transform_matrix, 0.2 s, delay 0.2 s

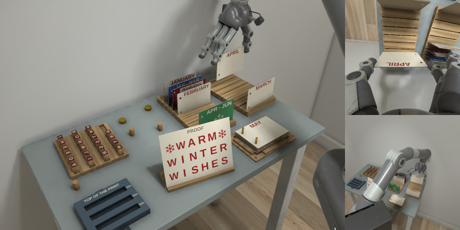R 296 -623 158, 7 5 -100, 76 65 9, 133, tips 0 -81 176, 30 112 167, 0 75 178, -30 112 167. Base. Camera 445 464 692, 5 -80 -60, -100 -4 -2
matrix: -0.650 0.757 0.069 0.296 0.760 0.648 0.051 -0.623 -0.006 0.086 -0.996 0.158; gripper: 0.133; thumb: 0.000 -0.081 0.176; index: 0.030 0.112 0.167; middle: 0.000 0.075 0.178; ring: -0.030 0.112 0.167
base: 0.000 0.000 0.000

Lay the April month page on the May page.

matrix: -0.643 0.765 0.041 0.284 0.765 0.638 0.088 -0.577 0.041 0.088 -0.995 0.217; gripper: 0.118; thumb: 0.000 -0.079 0.177; middle: 0.000 0.070 0.179
